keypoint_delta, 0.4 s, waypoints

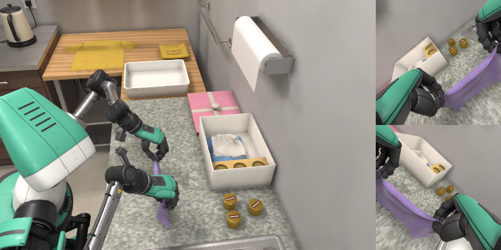R -69 757 556, 2 100 8, 93 -5 37, 0, tips 16 40 122, 21 53 124, 4 53 124, -13 50 122, -28 52 109. L -108 757 730, 4 100 -7, -100 4 -6, 0, tips 16 -40 122, 21 -54 124, 5 -56 124, -12 -52 122, -27 -54 109. Base. Camera 890, 0 64 77, 100 0 0

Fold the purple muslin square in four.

R495496499500500501500500501t500503499i499496499m500499500r500501500l500499500 L492496498504500501495501501t500498499i500501500m500501500l500500500 B500500500
